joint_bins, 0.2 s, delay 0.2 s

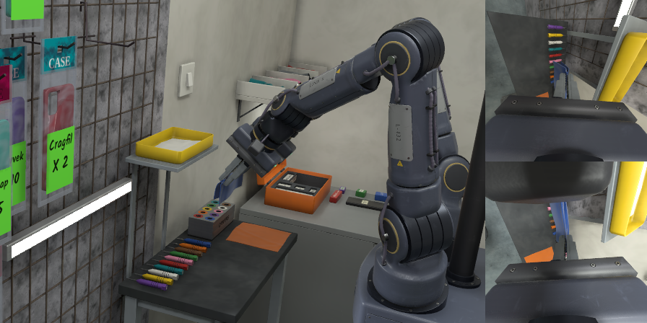R joints -36 28 5 105 -60 41 -17, 492 24 264, 59 9 -80, 80 6 60, 2. L joints -44 13 -25 117 -49 30 -34, 485 134 265, 60 -1 -80, 80 5 59, 3. Torso joints 507. Base. Camera -66 1416 713, 36 -89 -28, -91 -40 10

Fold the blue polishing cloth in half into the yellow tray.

121 126 129 120 126 137 128 7 128 115 130 124 128 136 121 9 128 128 128 128
